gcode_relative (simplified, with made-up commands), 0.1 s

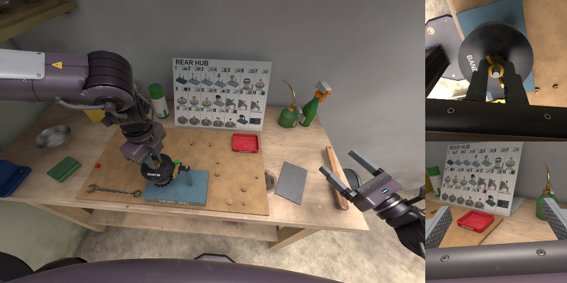R 414 -334 214, 86 51 0, 51 -86 0, 110. L 391 199 190, 0 0 -100, 94 -35 0, 17. Base. Camera 130 4 624, 63 5 -78, 8 -100 0

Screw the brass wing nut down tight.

T2 G91 G1 X0.3 Y0.2 Z-0.3 A0.0 B0.0 C-11.9 S0.3
